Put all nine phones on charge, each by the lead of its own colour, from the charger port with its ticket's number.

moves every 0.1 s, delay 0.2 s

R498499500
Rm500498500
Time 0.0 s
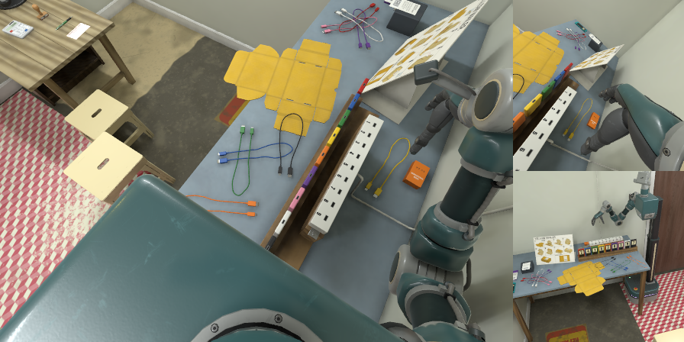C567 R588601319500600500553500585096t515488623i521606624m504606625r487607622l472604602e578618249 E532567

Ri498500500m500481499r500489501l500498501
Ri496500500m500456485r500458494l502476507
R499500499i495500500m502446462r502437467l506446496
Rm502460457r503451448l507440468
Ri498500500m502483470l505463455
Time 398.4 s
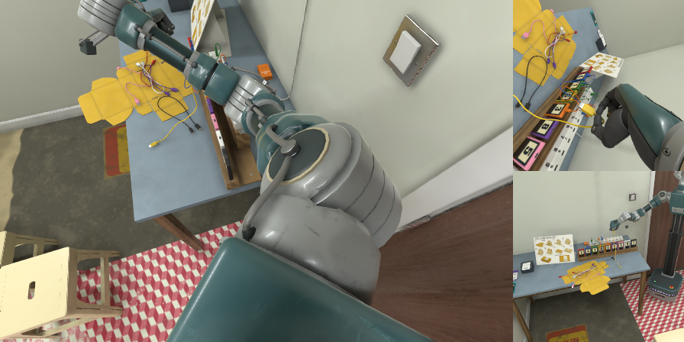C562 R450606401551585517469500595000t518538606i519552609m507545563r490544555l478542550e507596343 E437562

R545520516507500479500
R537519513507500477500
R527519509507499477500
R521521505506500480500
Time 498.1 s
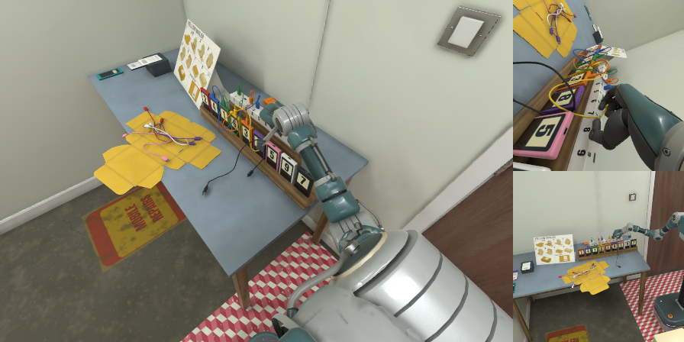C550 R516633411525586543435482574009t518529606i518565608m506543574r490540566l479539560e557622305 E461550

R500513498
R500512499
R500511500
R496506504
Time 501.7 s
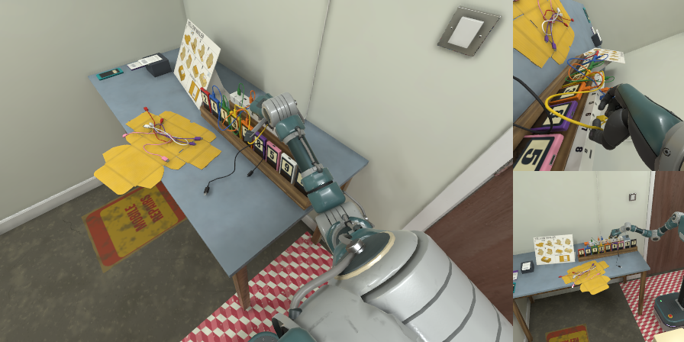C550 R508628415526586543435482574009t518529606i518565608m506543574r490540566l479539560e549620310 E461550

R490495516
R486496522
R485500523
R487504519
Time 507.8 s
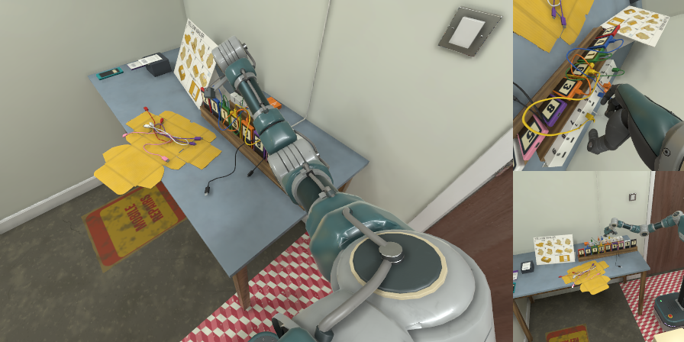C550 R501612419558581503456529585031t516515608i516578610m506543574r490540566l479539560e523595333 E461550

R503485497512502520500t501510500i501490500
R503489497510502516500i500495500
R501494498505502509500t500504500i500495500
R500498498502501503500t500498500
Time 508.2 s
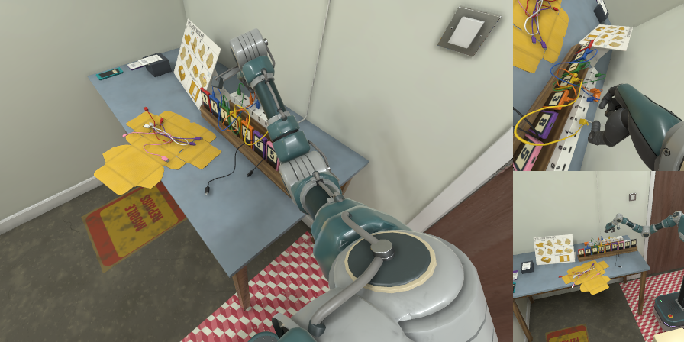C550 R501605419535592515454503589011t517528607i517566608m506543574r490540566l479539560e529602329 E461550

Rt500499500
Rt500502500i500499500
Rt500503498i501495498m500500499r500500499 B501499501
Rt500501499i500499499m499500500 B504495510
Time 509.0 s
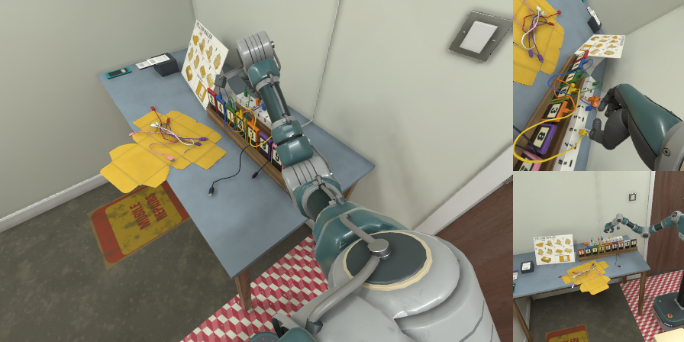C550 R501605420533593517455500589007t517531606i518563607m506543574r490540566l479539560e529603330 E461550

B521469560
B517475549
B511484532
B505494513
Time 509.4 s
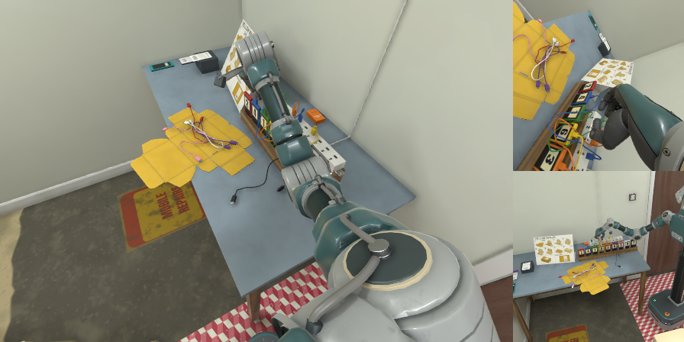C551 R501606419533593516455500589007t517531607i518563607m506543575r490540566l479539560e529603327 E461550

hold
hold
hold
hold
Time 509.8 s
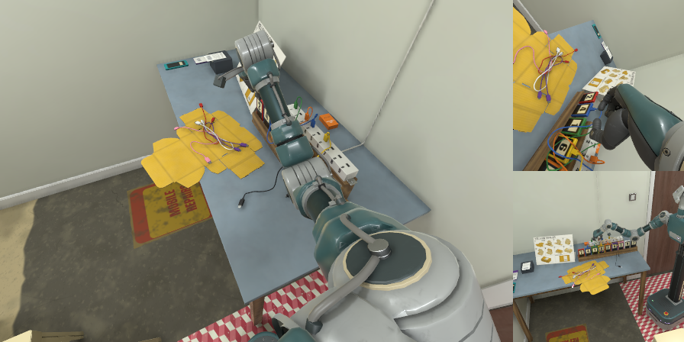C550 R501605418533593517455500589007t517531607i518563607m506543575r490540566l479539560e530603329 E461550

hold
hold
hold
hold
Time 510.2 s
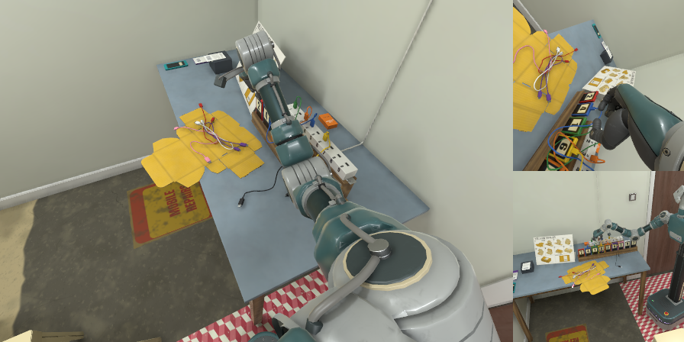C550 R501605419533593516455500589007t517531607i518563607m506543575r490540566l479539560e529603328 E461550

hold
R500500498500499501500
R500504494498495504500
R500509488495490508500
R501514481492486513500
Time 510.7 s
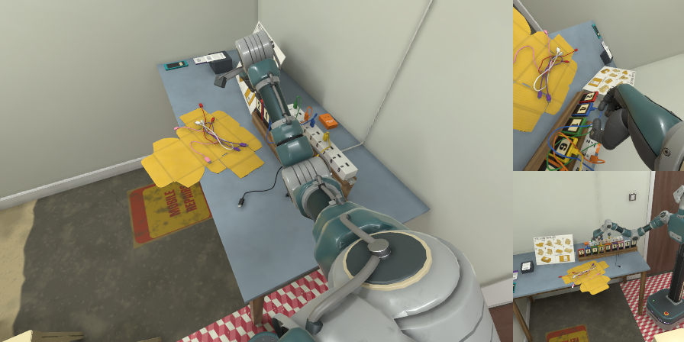C550 R501605419532593517454500589007t517531607i518563607m506543575r490540566l479539560e530603328 E461550

R500517475489482516500
R499518468486479517500
R497519462484478517500
R496524457484479515500
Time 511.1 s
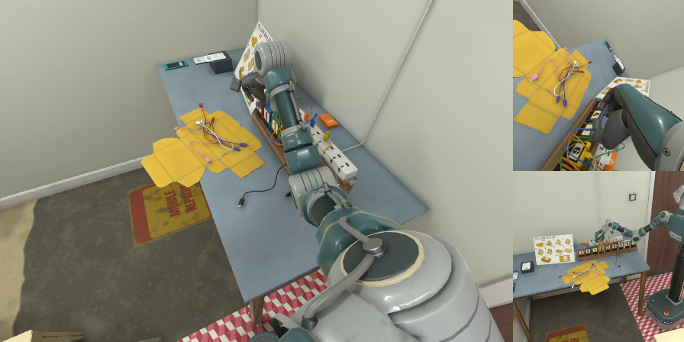C550 R500612410511599509435500576007t517531607i518563607m506543575r490540566l479539560e535609324 E461550

R495530456484480513500
R494539458486483510500
R495545461487486508500
R495551462489488506500e499519478
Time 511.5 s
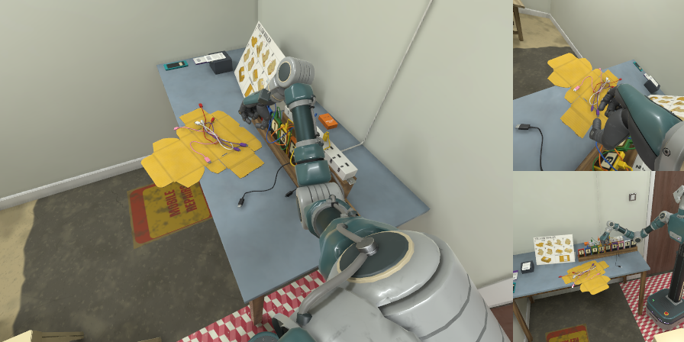C550 R498623393491599487416500554007t517531607i518563607m506543575r490540566l479539560e537616317 E461550

R495552465490489505500
R495552468491491504500
R496549472492492503500
R497544477493492502500
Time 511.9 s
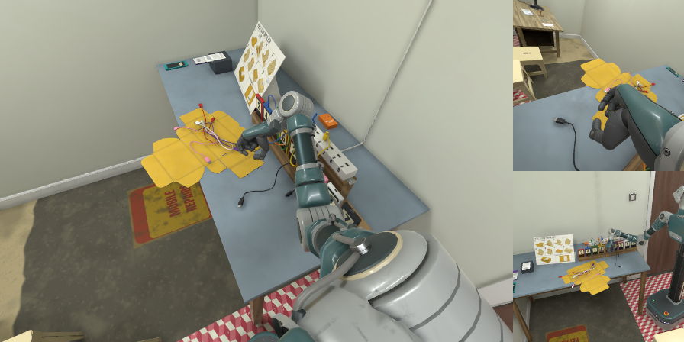C550 R496644378487594470408499538007t517531607i518563607m506543575r490540566l479539560e537624308 E461550

R497539482494493502500
R498532487496496501500
R498526491498498500500
R499514495
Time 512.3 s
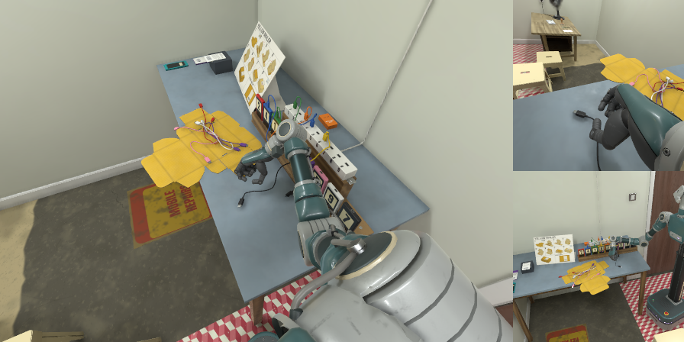C550 R495662369487590459404500529007t517531607i518563607m506543575r490540566l479539560e537626304 E461550

hold
hold
R500499499
R499501499
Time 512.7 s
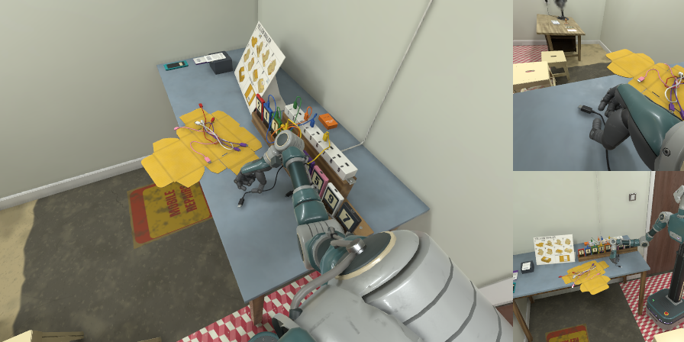C550 R494668368488590458404500528007t517531607i518563607m506543575r490540566l479539560e537626304 E461550

R492507498500499500500
R485514497500498500500
R486518497
R493518498
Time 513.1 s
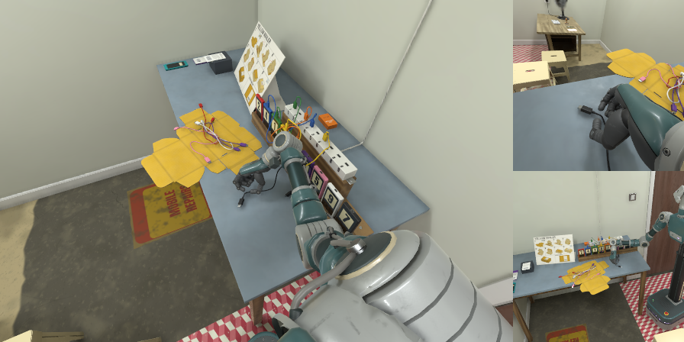C550 R491671367489590458404500526007t517531607i518563607m506543575r490540566l479539560e535626304 E461550

R498511498
hold
hold
hold
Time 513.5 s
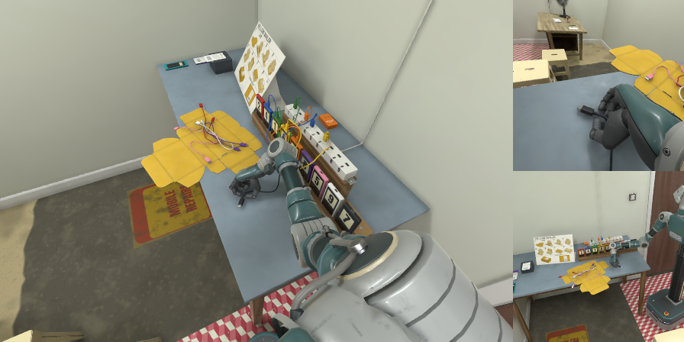C550 R490676367489590457403500526007t517531607i518563607m506543575r490540566l479539560e534626304 E461550

Rt500503500i500498501
Rt500505500i500496501
Ri500495500
Ri501494500
Ri501494500
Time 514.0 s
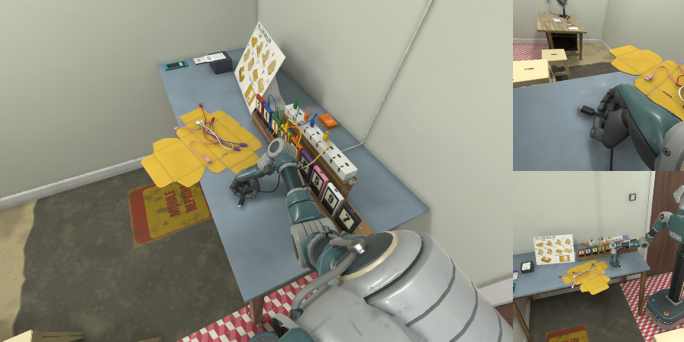C550 R490676367489590458403500526002t517535607i518560608m506543575r490540566l479539560e534626304 E461550

Rt500501500i501495500
Rt500502500i500495499
Rt500503500
Rt500503500i500495499
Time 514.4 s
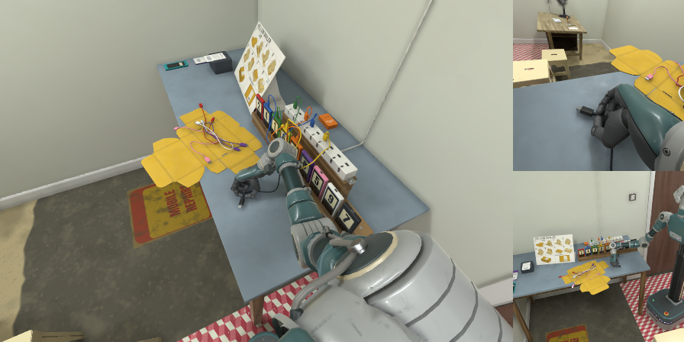C550 R490676367489590458403500526000t517536607i519553608m506543575r490540566l479539560e534626304 E461550

Rt500505500i501495499
Rt500505499
Rt500502498i500498498
Rt501505496i501495496m500500499l500501499
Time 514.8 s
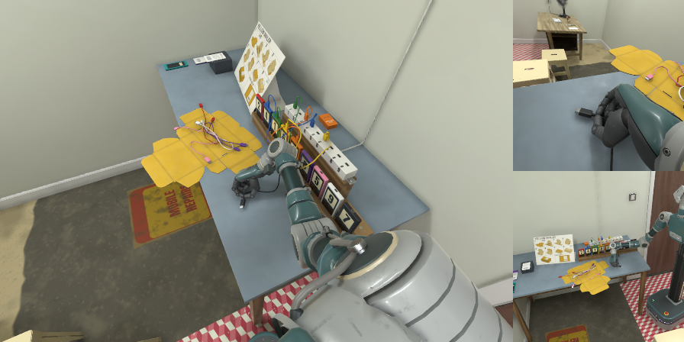C550 R490676367489590458403500526000t517538608i519552609m506543575r490540566l479539560e534626304 E461550

Rt501506496i501494496m500500498r500500498l500500499
R500499499t501503498i501498498r500500499l500500499
R500498499t500497500i499506499m500501500l500500501
Rt500494499i499511499m500500501r500500501
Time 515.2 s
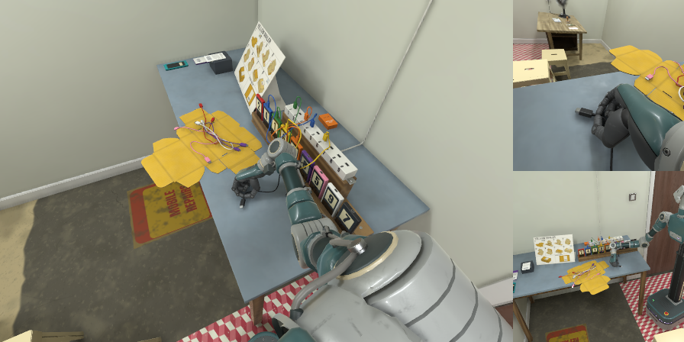C550 R490676367489590458403500526000t517538607i519552608m506543573r490540565l479539558e534626304 E461550

Rt500493500i498511500
Rr500500501
Rt500498500i500502500
hold
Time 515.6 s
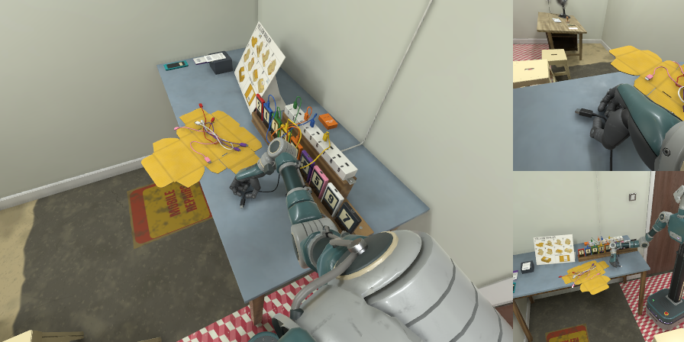C550 R490676367489590458403500526007t517531607i518563608m506543574r490540566l479539560e534626304 E461550

R500499498500499501500
R499500497500495501500
R499501496501491500500
R499503496501491500500
R500506496500493500500
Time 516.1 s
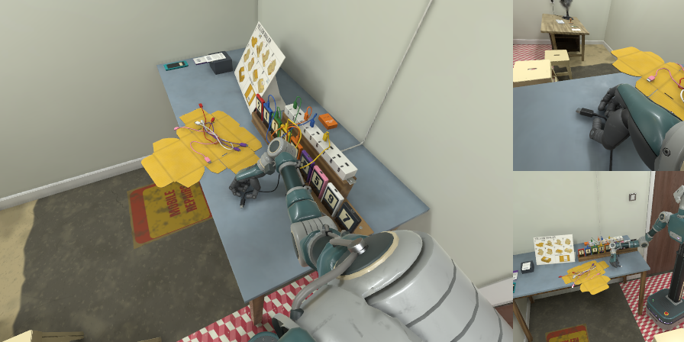C550 R490676366491590457402499520007t517531606i518563608m506543574r490540566l479539560e534625306 E461550

R500504497500496500500
hold
hold
Rt499502501i500498501
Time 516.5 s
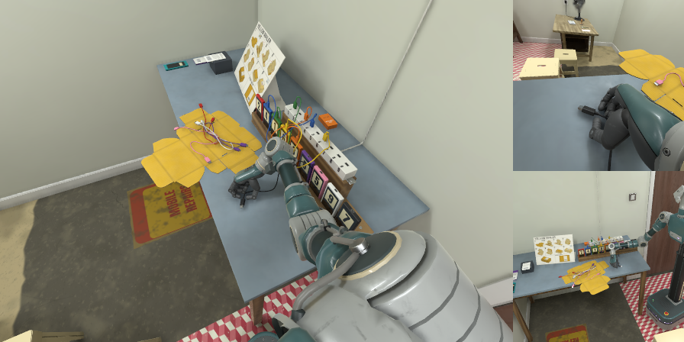C550 R490677366494590457401499513007t518531606i518563607m506543574r490540566l479539560e533624308 E461550

Rt499504501i500496501
Ri500495500
Rt499503500i500495500
Ri501495500
Rt499502500i500495500
Rt499502500i500495500
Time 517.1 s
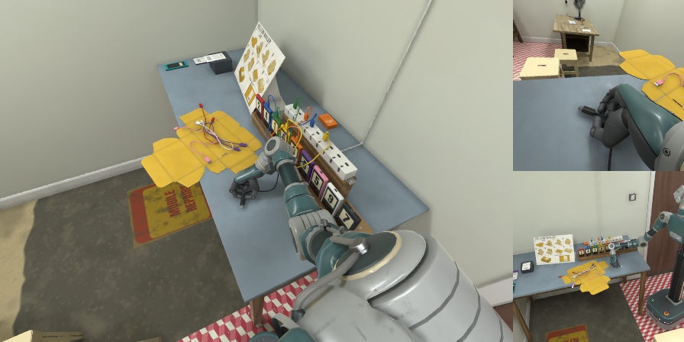C550 R490677366494590457401499513001t518535606i518558608m506543574r490540566l479539560e533624308 E461550

Rt499502501i500495500
Rt500503500i500500501
Rt500501499i501498499
Rt500505497i501494496m500500498r500500498l500500498
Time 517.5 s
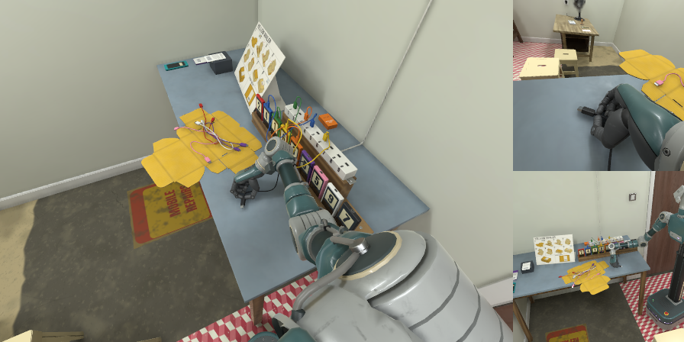C550 R490677366494590457401499513000t518536606i519553608m506543574r490540566l479539560e533624308 E461550

Rt501508496i502491495m500500497r500500497l501500497
Rm500500497r500500497
Rm500500497r500500497l501501497
Rm500500497r500500497
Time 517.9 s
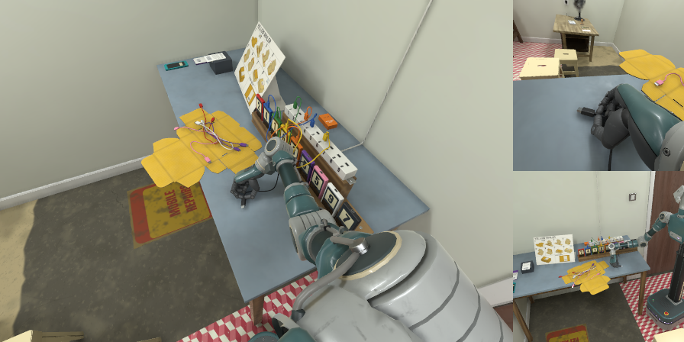C550 R490677366494590457401499513000t518537605i522552607m506543571r490540564l479539557e534624308 E461550

Rm500500497r500500497l500500498
Rm500500497r500500497l500500498
R500501497t500510495i496493495m500500497l500500498
R494495492501503500500t501515492i497488492m500500497r500501498l500501498
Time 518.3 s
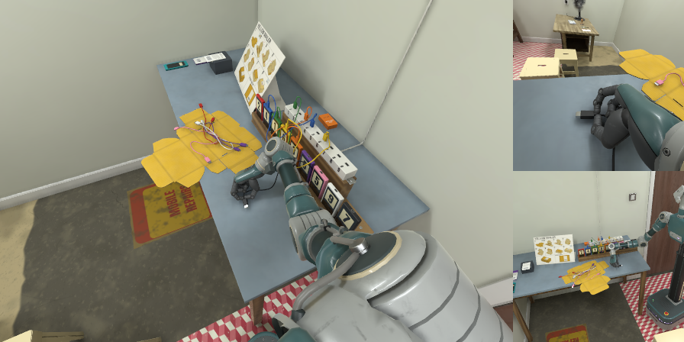C550 R490677366494590457401499513000t518537605i525551607m506543568r490540560l479540555e534624308 E461550

R487488486503507499500t502517490i498486490m500501498l500501498
R481479479505510499500t502515491m500501498r500501498e496520464
R477471474508512499500t502510495i501489493m500501498l500501498e496521458
R476465468512513498500t502508496i502491495m500501498r499501498e509519454
